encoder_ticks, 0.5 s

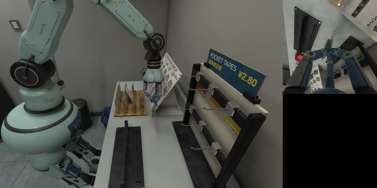R joints -2 24 103 -16 48 15, 481 -33 169, 1 -21 -98, 100 -2 1, 0, tips 0 -8 146, 5 4 146, -6 4 145. Torso joints 287. Base. Camera 400 -563 530, 3 85 -53, 100 -5 -2
2023,2319,3215,1860,2591,2214,0,0,-8,146,5,4,146,-6,4,145,287,0,0,2048

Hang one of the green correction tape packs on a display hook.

2053,2407,3095,1872,2618,2173,5,0,6,138,-11,-6,134,10,-6,134,287,0,0,2048
